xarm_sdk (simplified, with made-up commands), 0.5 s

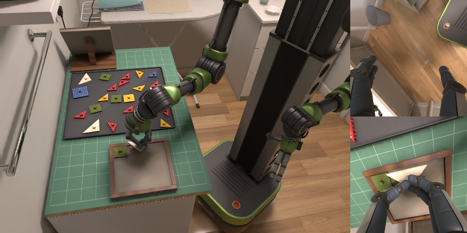R 576 -164 65, -1 -1 -100, -78 62 0, 0, tips 0 -6 145, 12 7 147, -12 5 146. L 213 240 21, 36 24 -90, -89 -20 -41, 126, tips 0 75 145, 12 -74 147, -12 -74 147. Base. Camera 895 369 870, -47 -50 -73, -76 64 5
right.set_servo_cartesian([576.0, -164.5, 65.4, -179.9, -0.6, -128.4])
right.set_gripper_position(0)
right.move_thumb(0.0, -6.3, 145.0)
right.move_index(11.5, 7.2, 147.3)
right.move_middle(-11.5, 4.8, 145.5)
left.set_servo_cartesian([212.8, 240.2, 20.7, -155.3, 8.0, -73.5])
left.set_gripper_position(850)
left.move_thumb(0.0, 75.2, 145.4)
left.move_index(11.5, -74.1, 146.5)
left.move_middle(-11.5, -74.1, 146.5)
base.move(0.0, 0.0, 0.0)

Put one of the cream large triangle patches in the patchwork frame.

right.set_servo_cartesian([578.0, -162.3, 59.4, -180.1, -0.2, -127.7])
right.set_gripper_position(1)
right.move_thumb(0.0, -3.1, 143.7)
right.move_index(11.5, 2.3, 145.4)
right.move_middle(-11.5, 3.7, 145.1)
left.set_servo_cartesian([212.7, 240.2, 20.6, -155.3, 8.1, -73.5])
base.move(0.2, 0.0, 0.0)
